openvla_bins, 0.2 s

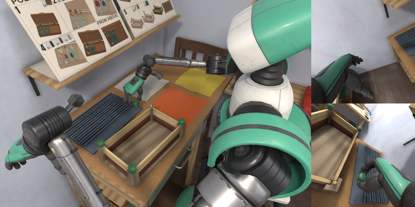R -104 -1 1060, -1 76 65, -78 41 -48, 21, tips 15 28 124, 24 64 125, 6 64 125, -10 43 56, -22 42 51. L -287 155 548, 0 76 65, 94 22 -25, 96, tips 15 12 123, 21 -106 124, 4 -106 125, -13 -107 122, -28 -104 102. Base. Camera 1585, 0 -76 -65

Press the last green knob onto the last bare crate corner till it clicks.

144 121 117 127 123 125 16 128 131 126 128 127 127 128 128 128 128 128 128 128 128 128 128 128 128 128 128 128 255 128 128 128 128 128 128 128 128 128 128 128 128 128 128 128 128 128 128
